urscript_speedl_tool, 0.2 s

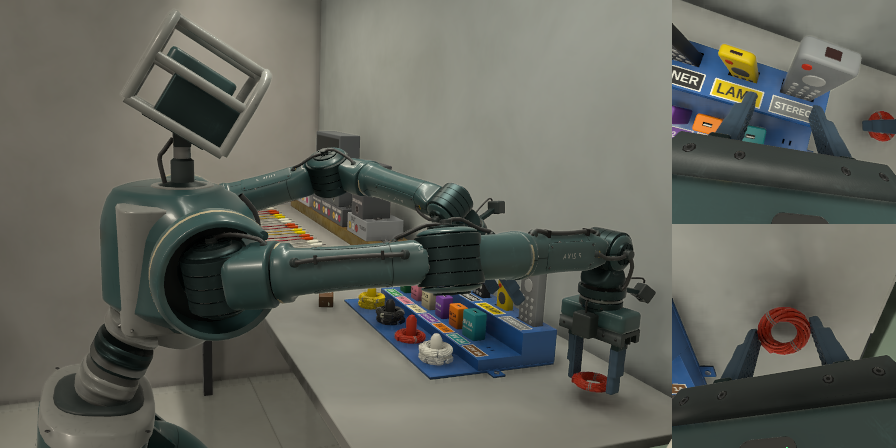R 416 431 982, 1 100 1, 55 0 -84, 59. L 315 347 1165, 56 79 24, 39 0 -92, 64. Base. Camera 463, 0 19 98, 100 -2 0

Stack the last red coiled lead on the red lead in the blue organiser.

speedl(in_tool([-0.030, -0.112, -0.132, 0.00, 0.00, 0.00]), a=5) # right
rq_move(141) # right
speedl(in_tool([-0.063, -0.156, -0.060, 0.22, -0.52, -0.38]), a=5) # left
rq_move(107) # left
set_base([0.000, 0.000, 0.00])
